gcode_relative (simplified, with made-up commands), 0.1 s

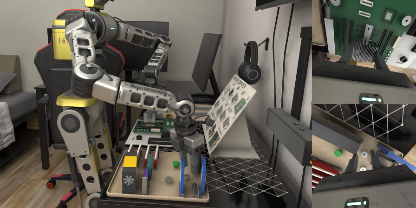R 447 -418 810, 13 11 -98, 63 -78 0, 36. L 278 75 829, 0 0 -100, -2 -100 0, 58. Base. Camera 392 -1267 1228, -6 97 -25, 100 7 2

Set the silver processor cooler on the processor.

T2 G91 G1 X-0.3 Y-0.1 Z-0.5 A0.0 B0.0 C0.0 S68.2
